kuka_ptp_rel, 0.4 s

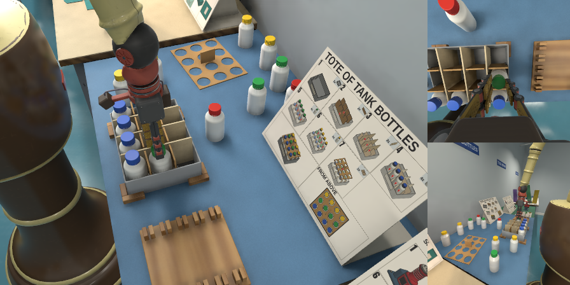R joints 39 11 62 88 3 18 -41, 383 -278 132, 1 1 -100, -1 -100 -1, 32. Torso joints 375. Base. Camera 322 -855 777, 22 63 -75, 94 -34 0

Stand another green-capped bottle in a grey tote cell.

PTP_REL {A1 -0.06, A2 0.42, A3 0.18, A4 -0.30, A5 0.33, A6 -0.34, A7 -0.24}
GRIP(45.0)
